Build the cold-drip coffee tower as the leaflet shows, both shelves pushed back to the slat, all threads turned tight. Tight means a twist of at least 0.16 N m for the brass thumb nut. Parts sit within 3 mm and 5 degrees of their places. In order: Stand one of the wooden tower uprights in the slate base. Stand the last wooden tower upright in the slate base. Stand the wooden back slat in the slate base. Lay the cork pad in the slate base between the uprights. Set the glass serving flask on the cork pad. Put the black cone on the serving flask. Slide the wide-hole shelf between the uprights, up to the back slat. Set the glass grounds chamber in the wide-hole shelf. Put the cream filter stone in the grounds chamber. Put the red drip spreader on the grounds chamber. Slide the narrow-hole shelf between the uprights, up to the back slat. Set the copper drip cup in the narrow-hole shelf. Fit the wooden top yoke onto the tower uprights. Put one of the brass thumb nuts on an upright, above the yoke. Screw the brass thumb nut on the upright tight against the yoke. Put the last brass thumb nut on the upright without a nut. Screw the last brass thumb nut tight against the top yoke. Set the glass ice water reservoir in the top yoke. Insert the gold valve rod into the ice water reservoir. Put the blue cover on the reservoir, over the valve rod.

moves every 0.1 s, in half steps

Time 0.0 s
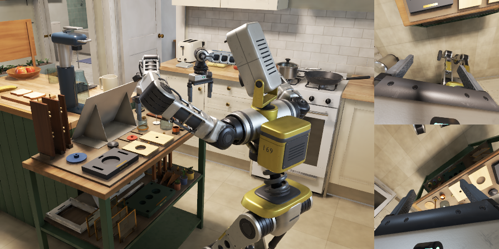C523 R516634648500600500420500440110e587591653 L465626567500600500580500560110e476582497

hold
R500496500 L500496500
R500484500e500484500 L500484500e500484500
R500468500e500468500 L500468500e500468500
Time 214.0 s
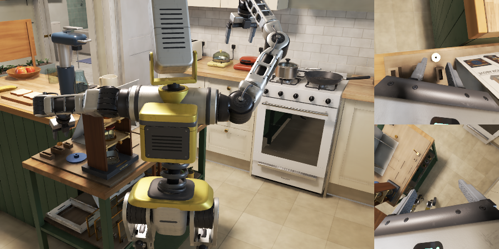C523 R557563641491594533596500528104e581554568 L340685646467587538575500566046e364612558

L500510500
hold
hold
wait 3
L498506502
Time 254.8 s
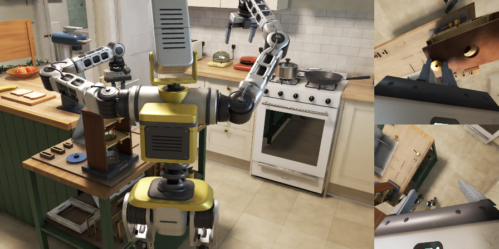C523 R557563641491594533596500528104e581554568 L424623616500600500410500456026e371587571

hold
L500500500500520500500
L500500500500538500500
L500500500500530500500
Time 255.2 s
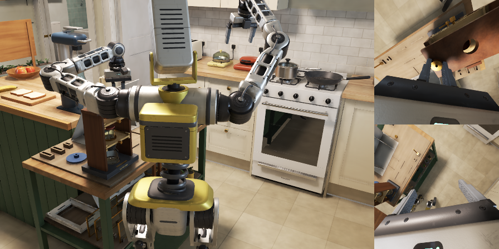C523 R557563641491594533596500528104e581554568 L424623616500600500404500471026e371588571

L500500500500512500490
hold
hold
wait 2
L500500500500522500500e500494498
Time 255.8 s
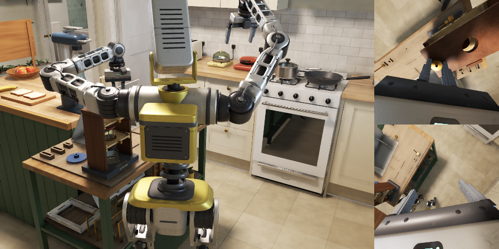C523 R557563641491594533596500528104e581554568 L424623616500600500404500473025e371588571

L500500500500540500500
L500500500500532500500
L500500500500514500500
hold
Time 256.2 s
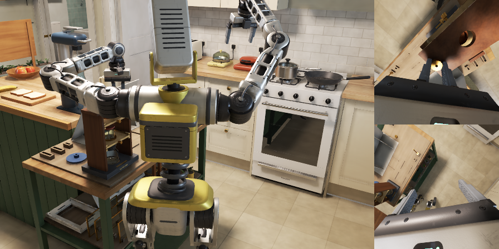C523 R557563641491594533596500528104e581554568 L424623616500600500400500491025e371587571

hold
L500500500500524500500
L500500500500542500500
L500500500500534500500
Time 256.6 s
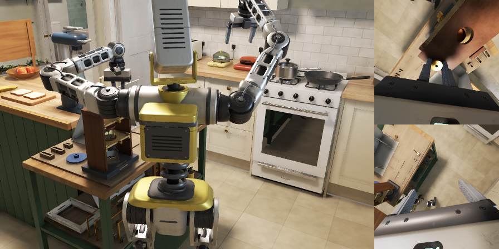C523 R557563641491594533596500528104e581554568 L424623616500600500400500505025e371588571

L500500500500516500500
hold
hold
L500500500500500500510
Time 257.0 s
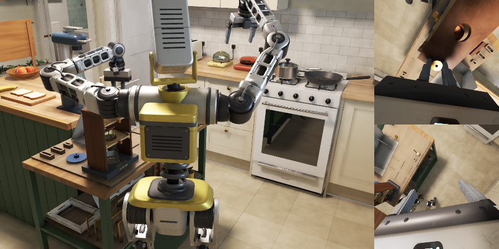C523 R557563641491594533596500528104e581554568 L424623616500600500401500511026e371588572

L500500500500492500500
L500500500500458500500
L500500500500424500500
L500500500500406500500e499490496
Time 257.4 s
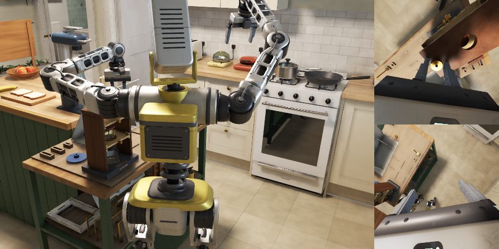C523 R557563641491594533596500528104e581554568 L424623616500600500404500473036e371588572

L500500498500400500500
L500498498500398500500
L500500500500398500500
L500500500500398500500
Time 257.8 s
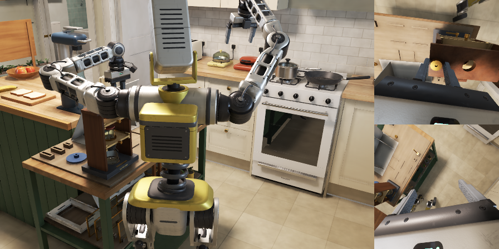C523 R557563641491594533596500528104e581554568 L424623616500600500447500415036e371587571

L500500500500404500482
L500500500500442500500e499490496
hold
hold
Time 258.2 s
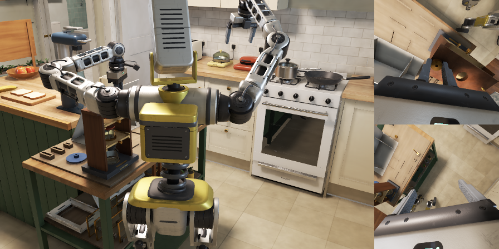C523 R557563641491594533596500528104e581554568 L424623616500600501480501402027e371585570

hold
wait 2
L500500498500532500500
L500500498500564500500
L500500498500578500500
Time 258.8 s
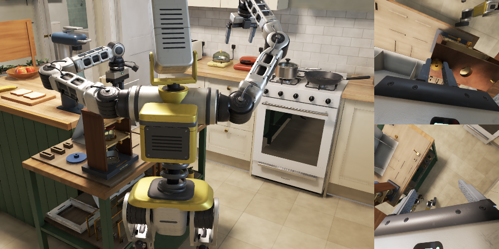C523 R557563641491594533596500528104e581554568 L424623616500600501453501412028e370586570

L500500498500576500500
L500500498500558500500
L500500498500538500500
L500500498500526500500
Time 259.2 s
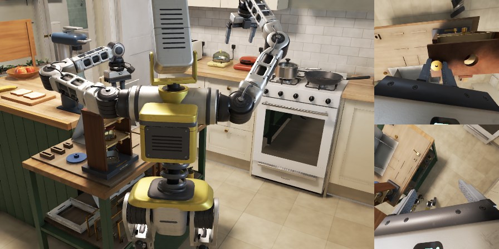C523 R557563641491594533596500528104e581554568 L424623616501600500424501435026e370587571

L500500498500526500500
L500500500500492500500
hold
hold
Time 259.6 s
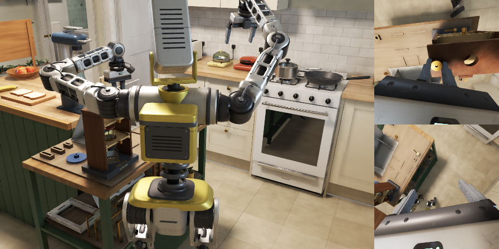C523 R557563641491594533596500528104e581554568 L424623616501600500425501434026e371587571

L500500500500500500490
hold
L498500500500510500500
L498500500500530500500
L500500500500538500500
L500500498500524500500
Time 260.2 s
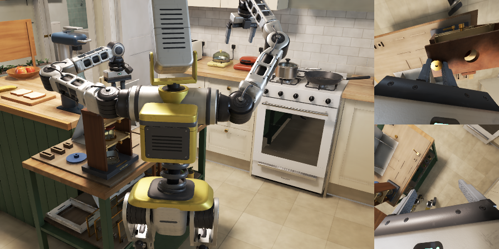C523 R557563641491594533596500528104e581554568 L424623616501600500416501446027e371588571

hold
hold
L500500500500502500511
hold
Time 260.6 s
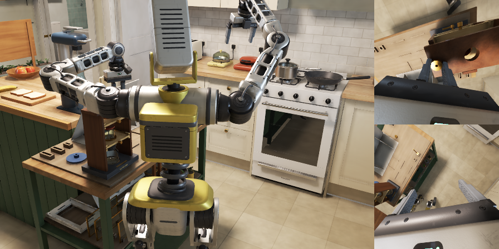C523 R557563641491594533596500528104e581554568 L424623616501600500414501449037e371588571

hold
L500500500
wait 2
L500492500
L502480498
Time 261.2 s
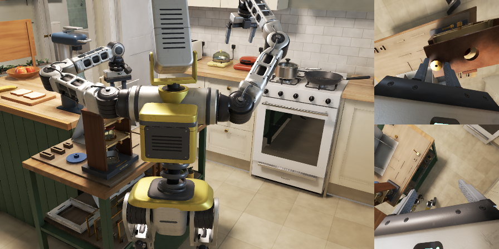C523 R557563641491594533596500528104e581554568 L424622616501600500414501449038e371588571

L505466495498496500500
L515456490496490499500
L535460477489476492500
L555468461482464487500e514478512
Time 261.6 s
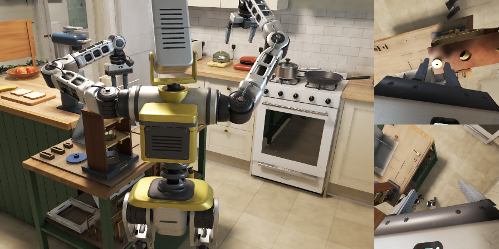C523 R557563641491594533596500528104e581554568 L427614613503600497419501442038e373585573

L568462451479456483500
L573446449479454481503
L566418454483462480500
L555394461485470480504
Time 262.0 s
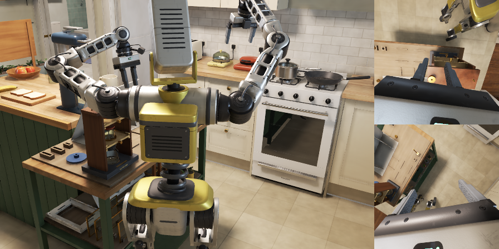C523 R557563641491594533596500528104e581554568 L442603603519597486440500420041e376579576

L547380465487474482500e523452505
L546378467489476481505e526444500
L546376467491478481500e528446500
L546376469491478481505e532446499
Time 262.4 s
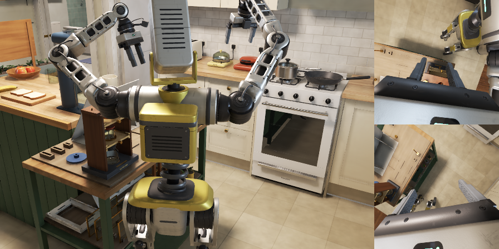C523 R557563641491594533596500528104e581554568 L450580597533593484454501411050e382568576

L546376469491478481500e536444497
L546378471491478481505e537444492
L544386473493478481500e537448490
L539400476495480482500e532454487
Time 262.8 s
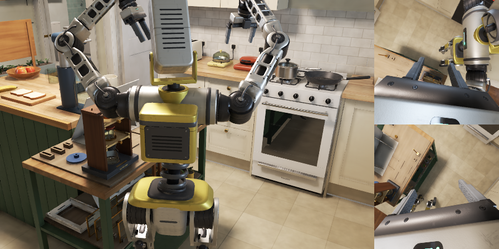C523 R557563641491594533596500528104e581554568 L461551590549586485471500404060e390556575

L528428484498486486500
L517456491499492492500
L508480497499496496500
hold
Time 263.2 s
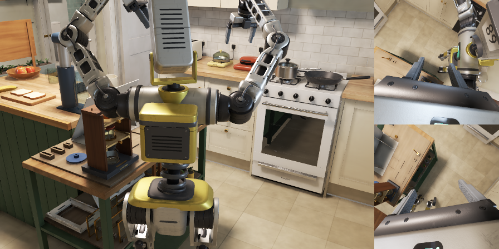C523 R557563641491594533596500528104e581554568 L465540587555582488478500402060e394551574

hold
hold
hold
B500500496
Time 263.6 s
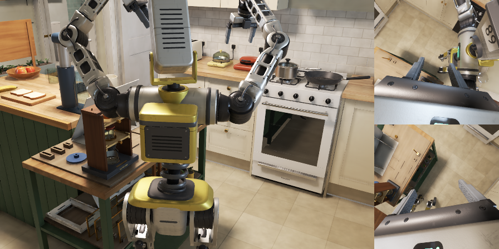C523 R557563641491594533596500528104e581554568 L465540587556582488478500402060e394551574

B500500485
B500500469
R504500499 B500500453
L504500501 B500500441
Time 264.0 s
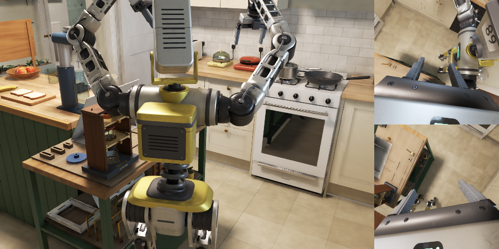C523 R570563633494594534598500518104e585554560 L473540589554582482468500405060e399551581

R504500497 B500500433
B500500430
B500500431
B500500437
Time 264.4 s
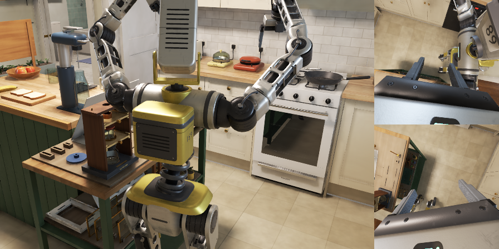C523 R593563613501594534600500498104e593554539 L489540590549582471450500414060e414551597

B500500446
B500500459
B500500475
R498500502
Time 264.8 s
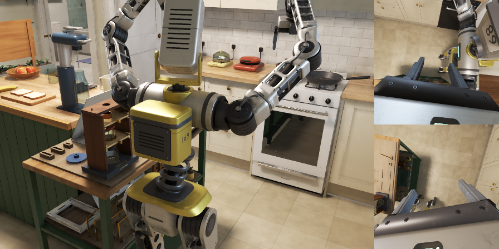C523 R603563601505594534599500487104e595554525 L497540590546582466441500419060e426551606

R497500505 L496500501
hold
hold
hold
